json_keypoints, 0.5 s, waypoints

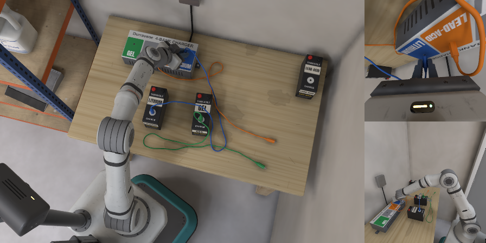R 700 202 106, 67 -16 -73, 23 97 0, 13. Base. Camera 188 -281 1538, 19 21 -96, 61 -79 -6
{"arm": {"points": [619.4, 221.4, 193.5, 695.8, 186.2, 106.3, 703.3, 218.5, 106.2]}, "base": [0.0, 0.0, 0.000]}

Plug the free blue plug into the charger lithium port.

{"arm": {"points": [619.9, 221.3, 178.0, 697.3, 192.4, 90.4, 701.9, 211.9, 90.2]}}
